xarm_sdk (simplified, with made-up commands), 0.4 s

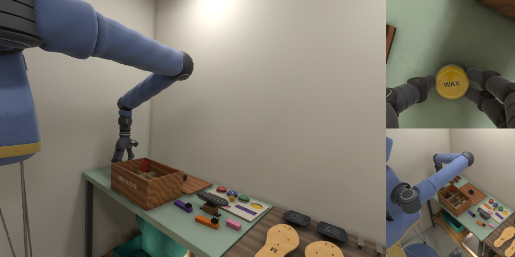R 659 162 45, 0 0 -100, -97 -26 0, 41, tips 0 -32 176, 15 32 178, -15 31 178. Base. Camera -38 -796 421, 81 57 -11, 58 -81 7
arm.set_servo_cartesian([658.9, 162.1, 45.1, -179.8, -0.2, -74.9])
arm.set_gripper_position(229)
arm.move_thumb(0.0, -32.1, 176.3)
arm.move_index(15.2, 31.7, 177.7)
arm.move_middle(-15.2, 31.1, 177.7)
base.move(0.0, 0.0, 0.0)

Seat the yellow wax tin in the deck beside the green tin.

arm.set_servo_cartesian([666.6, 129.9, 136.3, -180.2, 0.0, -72.5])
arm.set_gripper_position(146)
arm.move_thumb(0.0, -24.7, 174.7)
arm.move_index(15.2, 25.9, 176.5)
arm.move_middle(-15.2, 25.5, 176.4)
